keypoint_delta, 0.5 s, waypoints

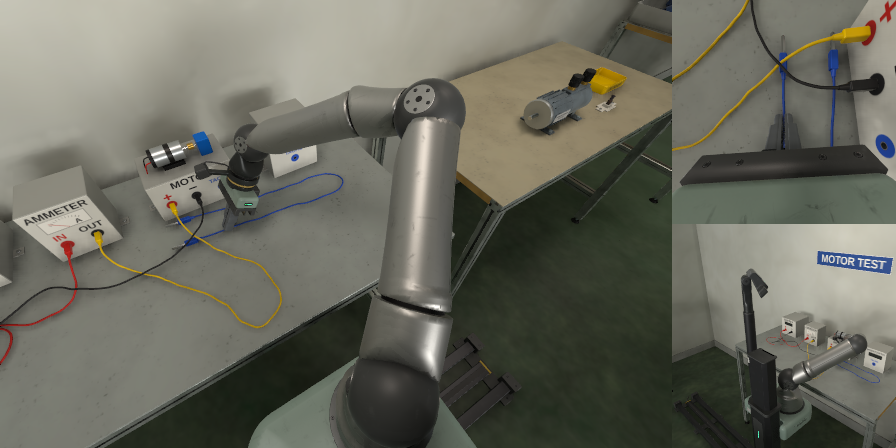R -260 606 493, -40 88 -25, -52 0 85, 2. Base. Camera 1474, 0 78 63, 100 0 0

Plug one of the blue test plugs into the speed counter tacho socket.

R564496528492500510499500503 B500500500
